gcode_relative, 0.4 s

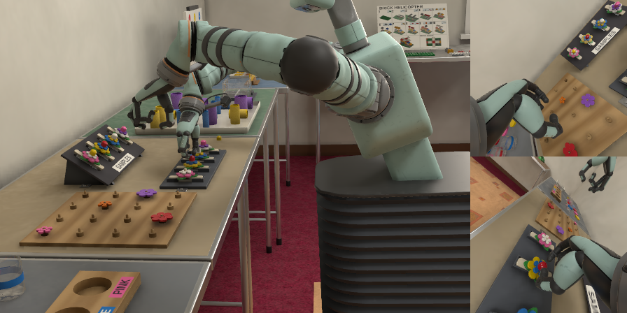R 533 70 42, -3 4 -100, 27 96 3, 9, tips 15 23 91, 15 53 92, 5 37 56. L 549 316 172, 0 0 -100, -100 1 0, 16, tips 14 -20 91, 14 -59 91, 6 -36 63. Base. Camera 205 1478 453, 15 -95 -28, -99 -14 -4

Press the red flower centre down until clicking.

T1 G91 G1 X-1.3 Y1.2 Z4.9 A0.0 B0.0 C0.0 S0.0
T1 M100 (thumb) 0.0 1.2 0.4
T1 M100 (index) 0.6 -4.9 0.1
T2 G91 G1 X0.0 Y0.0 Z0.0 A0.0 B0.0 C0.0 S15.7
